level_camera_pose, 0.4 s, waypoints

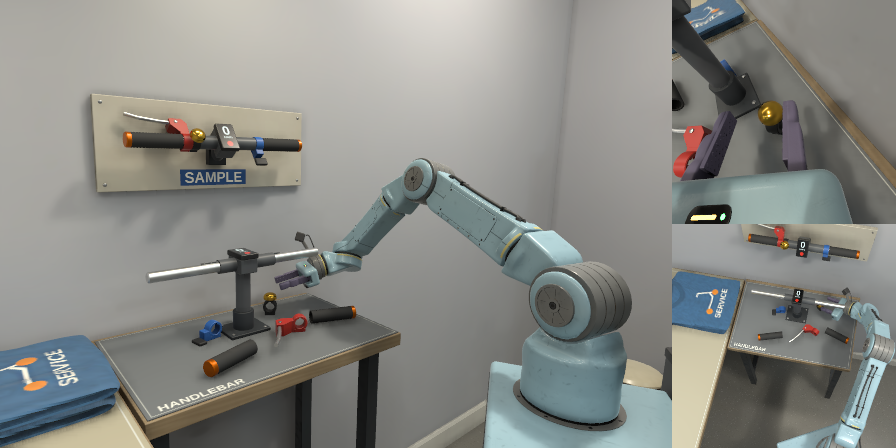R -139 327 1114, -91 26 -31, -32 1 95, 51. Base. Camera 410, 0 16 99, 100 -2 0
R465582528409526469468501595051 B500500500

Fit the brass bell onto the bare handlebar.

R460590525409526469468501595051
